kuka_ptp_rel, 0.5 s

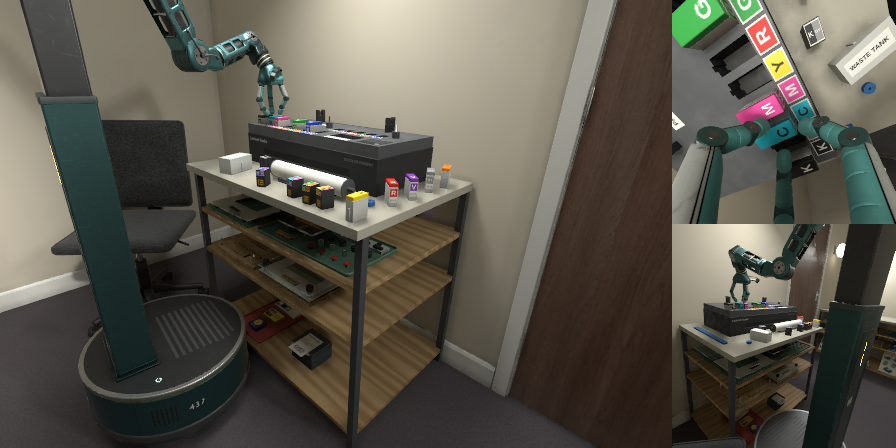R joints -22 21 89 -39 -93 -113, 516 95 983, 4 0 -100, -61 79 -3, 38, tips 0 -27 153, 23 13 152, -24 14 153. Torso joints 829. Base. Camera -183 -1149 1107, 58 71 -38, 78 -63 2

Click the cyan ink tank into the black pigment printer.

PTP_REL {A1 0.39, A2 2.40, A3 -1.42, A4 0.30, A5 -1.33, A6 -1.43}
GRIP(10.8)
SET_thumb({thumb_x 0.0, thumb_y 12.5, thumb_z -1.1})
SET_index({index_x -10.2, index_y -5.5, index_z -0.9})
SET_middle({middle_x 11.2, middle_y -6.4, middle_z -1.9})
